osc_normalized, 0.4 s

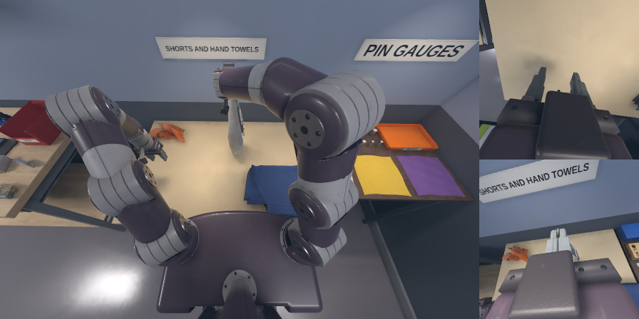R 579 34 1287, 88 1 -47, 1 -100 -1, 5. L 431 393 973, 10 0 -100, 0 -100 0, 50. Base. Head 0 58. Camera 12 2 1627, 53 0 -85, 0 -100 0

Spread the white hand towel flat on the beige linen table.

[0.000, 0.000, 0.000, 0.000, 0.000, 0.000, 1.00, 0.000, 0.000, 0.000, 0.000, 0.000, 0.000, -0.07, 0.000, 0.000, 0.000, 0.000, 0.000]
